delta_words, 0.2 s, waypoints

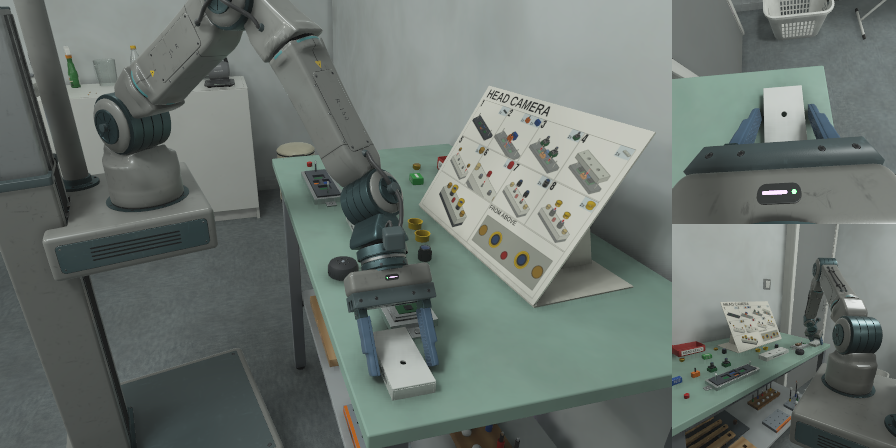R 77 426 480, 14 75 -64, -98 0 -22, 68. Base. Camera 444, -1 43 90, 100 2 0

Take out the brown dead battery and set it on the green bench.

R up 20 away 2 tipaway 0 B500500500
